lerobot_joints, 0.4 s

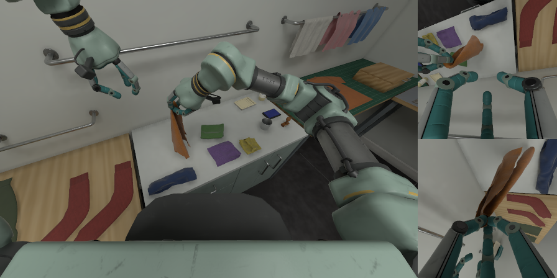R joints 82 16 -68 113 -139 87 87, 488 116 782, 33 62 -71, -93 36 -12, 0, tips 0 -8 148, 5 5 148, -6 5 149. L joints 132 48 -111 106 146 -103 37, 472 245 862, 16 -8 -98, -64 75 -17, 40, tips 0 28 147, 24 -14 147, -24 -14 146. Torso joints 466. Base. Head 0 52. Camera 102 2 1094, 62 0 -79, 0 -100 0
{"right_j1.pos": 82.4, "right_j2.pos": 16.3, "right_j3.pos": -68.3, "right_j4.pos": 112.6, "right_j5.pos": -138.7, "right_j6.pos": 86.7, "right_j7.pos": 87.1, "right_grip.pos": 0, "right_thumb_x.pos": 0.0, "right_thumb_y.pos": -8.3, "right_thumb_z.pos": 148.2, "right_index_x.pos": 4.5, "right_index_y.pos": 4.7, "right_index_z.pos": 147.6, "right_middle_x.pos": -5.6, "right_middle_y.pos": 4.8, "right_middle_z.pos": 148.5, "left_j1.pos": 132.2, "left_j2.pos": 48.2, "left_j3.pos": -110.5, "left_j4.pos": 105.8, "left_j5.pos": 146.4, "left_j6.pos": -102.6, "left_j7.pos": 36.7, "left_grip.pos": 28, "left_thumb_x.pos": 0.0, "left_thumb_y.pos": 28.3, "left_thumb_z.pos": 146.5, "left_index_x.pos": 24.4, "left_index_y.pos": -14.0, "left_index_z.pos": 146.5, "left_middle_x.pos": -24.2, "left_middle_y.pos": -14.3, "left_middle_z.pos": 146.0, "t1.pos": 466.1, "forward.pos": 0.0, "left.pos": 0.0, "turn_left.pos": 0.0, "pan.pos": -0.1, "tilt.pos": 51.7}

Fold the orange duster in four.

{"right_j1.pos": 89.1, "right_j2.pos": 15.3, "right_j3.pos": -71.0, "right_j4.pos": 108.1, "right_j5.pos": -132.2, "right_j6.pos": 90.1, "right_j7.pos": 76.5, "right_grip.pos": 14, "right_thumb_x.pos": 0.0, "right_thumb_y.pos": 12.5, "right_thumb_z.pos": 135.5, "right_index_x.pos": -17.2, "right_index_y.pos": -9.2, "right_index_z.pos": 130.1, "right_middle_x.pos": 18.9, "right_middle_y.pos": -11.3, "right_middle_z.pos": 129.6, "left_j1.pos": 127.5, "left_j2.pos": 57.3, "left_j3.pos": -103.9, "left_j4.pos": 112.1, "left_j5.pos": 142.2, "left_j6.pos": -101.6, "left_j7.pos": 18.8, "left_grip.pos": 28, "left_thumb_x.pos": 0.0, "left_thumb_y.pos": 28.4, "left_thumb_z.pos": 146.8, "left_index_x.pos": 24.1, "left_index_y.pos": -13.7, "left_index_z.pos": 146.4, "left_middle_x.pos": -24.2, "left_middle_y.pos": -14.5, "left_middle_z.pos": 146.0, "t1.pos": 466.1, "forward.pos": 0.0, "left.pos": 0.0, "turn_left.pos": 0.0, "pan.pos": -0.1, "tilt.pos": 51.7}
